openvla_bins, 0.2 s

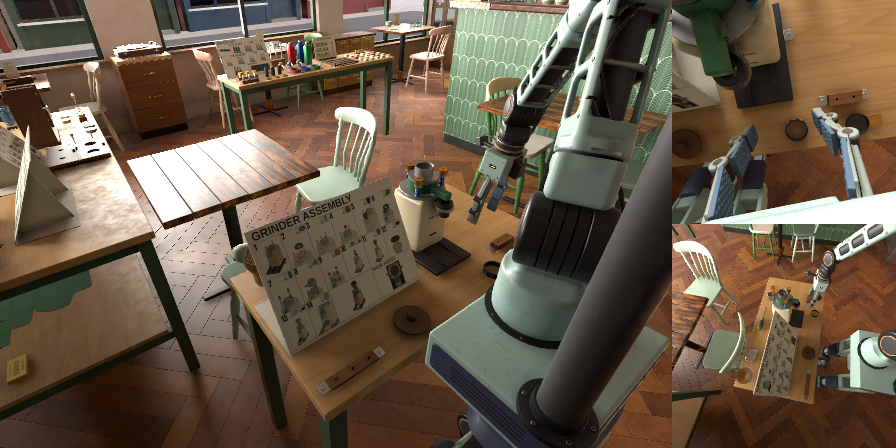R 395 -36 1005, -6 77 64, 76 -38 53, 82. Base. Camera 734, -3 -82 -57

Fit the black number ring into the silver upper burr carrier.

144 162 134 131 133 134 152 128 128 128
